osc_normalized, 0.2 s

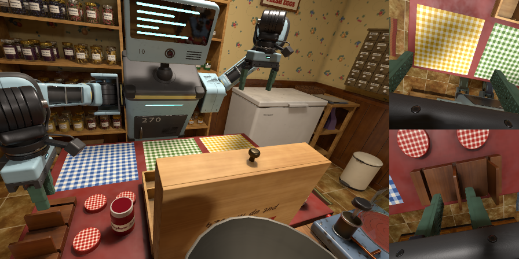R 601 -344 116, 0 1 -100, 100 2 0, 32. L 408 287 321, 0 0 -100, 0 -100 0, 110. Base. Camera 978 -168 468, -83 34 -45, 32 94 11

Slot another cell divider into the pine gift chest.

[0.017, -0.064, -0.189, -0.009, -0.003, -0.043, 0.41, 0.000, 0.000, 0.000, 0.000, 0.000, 0.000, -1.00, 0.000, 0.000, 0.000]
